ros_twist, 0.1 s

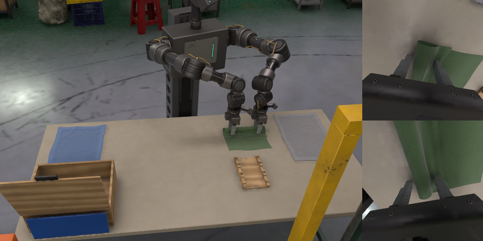R 544 -1 23, 0 0 -100, 95 -30 0, 53. L 589 137 21, -1 0 -100, 95 -30 -1, 53. Base. Camera 1757 -858 1259, -71 32 -63, 40 92 1

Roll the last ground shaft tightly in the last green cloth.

right_twist: {linear: {x: 0.000, y: 0.000, z: 0.000}, angular: {x: 0.00, y: 0.00, z: 0.00}}
right_gripper: {position: 0.044}
left_twist: {linear: {x: 0.000, y: 0.000, z: 0.000}, angular: {x: 0.00, y: 0.00, z: 0.00}}
left_gripper: {position: 0.044}
cmd_vel: {linear: {x: 0.000, y: 0.000}, angular: {z: 0.00}}
